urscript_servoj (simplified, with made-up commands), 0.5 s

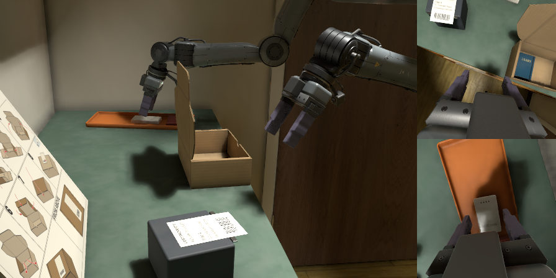R joints 17 2 22 76 21 -74 -16, 543 -460 850, 27 -14 -95, -47 -88 0, 73. L joints -16 -1 -13 127 39 -76 -33, 421 212 961, 53 -3 -85, -7 -100 -1, 77. Torso joints 538. Base. Camera 892 935 1242, -37 -87 -33, -92 38 2
right: servoj([0.2951, 0.0409, 0.3873, 1.3291, 0.3740, -1.2902, -0.2752])
right: rq_move(57)
left: servoj([-0.2814, -0.0107, -0.2311, 2.2137, 0.6837, -1.3343, -0.5846])
left: rq_move(47)
set_torso([0.538])
set_base([0.000, 0.000, 0.0000])

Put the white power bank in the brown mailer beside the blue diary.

right: servoj([0.3066, 0.0268, 0.4224, 1.2468, 0.3421, -1.2049, -0.2688])
